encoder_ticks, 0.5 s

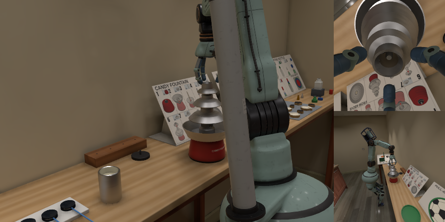R joints 39 2 101 6 70 -65, 322 -251 1131, 0 -1 -100, 91 41 0, 63, tips 0 -40 146, 33 19 146, -34 20 146. Torso joints 255. Base. Camera -421 818 1369, 64 -71 -27, -75 -66 -3
2495,2065,3199,2111,2848,1310,63,0,-40,146,33,19,146,-34,20,146,255,0,0,2048

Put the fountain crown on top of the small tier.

2517,1954,3174,2119,2887,1301,81,0,-48,147,42,24,147,-42,24,147,255,0,0,2048
